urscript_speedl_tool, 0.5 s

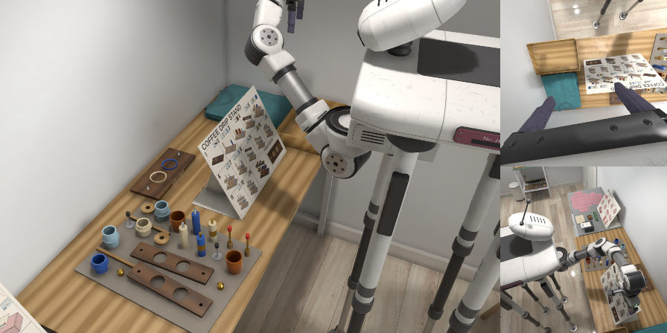R 157 591 1456, 0 100 0, -31 0 -95, 110. Base. Camera 1126, 1 64 77, 100 -1 0

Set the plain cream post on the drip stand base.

speedl(in_tool([0.000, 0.000, 0.000, 0.00, 0.00, 0.00]), a=5)
rq_move(0)
set_base([0.025, -0.047, 0.062])
